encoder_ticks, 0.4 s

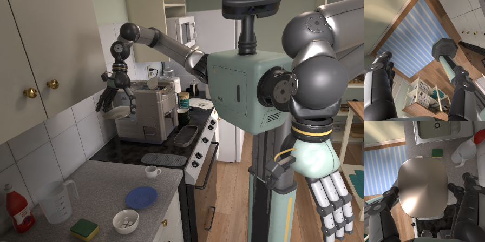R joints 140 61 -114 121 -72 25 -158, 486 -246 453, 28 29 -92, 68 -73 -2, 105, tips 0 -66 145, 23 83 143, 0 57 147, -23 86 142. L joints 17 134 -11 123 -73 40 -152, 317 466 441, 0 0 -100, 0 -100 0, 126, tips 0 76 145, 23 -74 147, 0 -74 147, -23 -74 147. Torso joints 932. Base. Camera 654 698 790, -38 -83 -41, -89 45 -9
3638,2738,755,3420,1227,2330,248,105,0,-66,145,23,83,143,0,57,147,-23,86,142,2245,3571,1921,3452,1222,2505,322,126,0,76,145,23,-74,147,0,-74,147,-23,-74,147,932,0,0,2048

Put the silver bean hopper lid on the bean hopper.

3662,2731,739,3416,1229,2344,210,91,0,-60,146,23,83,143,0,50,147,-23,91,138,2245,3572,1921,3451,1222,2506,322,126,0,76,145,23,-74,147,0,-74,147,-23,-74,147,931,0,0,2048
